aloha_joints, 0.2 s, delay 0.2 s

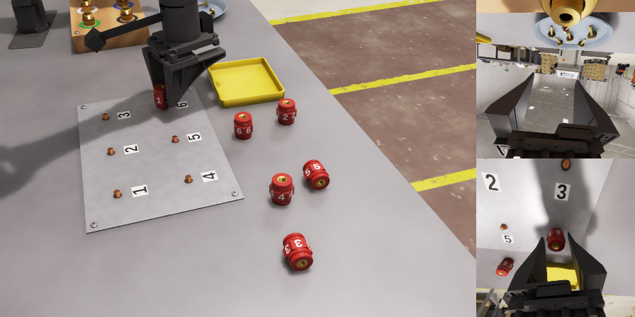R joints 37 32 84 63 91 9, 348 -75 28, 1 0 -100, -47 88 -1, 43. L joints -1 -39 155 1 86 -6, 358 296 106, 89 -6 -46, 10 99 7, 75. Camera 395 -759 435, 8 78 -63, 99 -12 -2
[-0.011, -0.674, 2.699, 0.024, 1.499, -0.112, 1.00, 0.648, 0.561, 1.472, 1.099, 1.580, 0.155, 0.57]

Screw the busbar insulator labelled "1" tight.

[-0.011, -0.674, 2.699, 0.024, 1.499, -0.112, 1.00, 0.738, 0.531, 1.527, 1.077, 1.585, -0.643, 0.57]
